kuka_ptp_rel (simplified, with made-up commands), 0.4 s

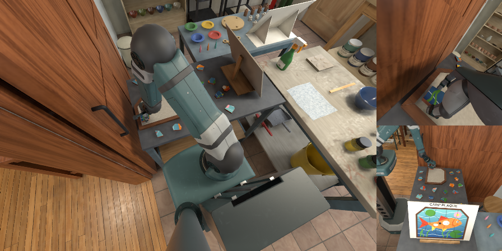R joints -23 42 125 -22 25, 492 218 50, -10 23 -97, 99 7 -9, 27, tips 15 17 125, 15 74 125, 6 43 69. Torso joints 727. Base. Camera -4 149 817, 40 -17 -90, -40 -92 0

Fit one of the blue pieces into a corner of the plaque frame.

PTP_REL {A1 -0.43, A2 -0.09, A3 -0.05, A4 0.49, A5 0.25}
GRIP(12.4)
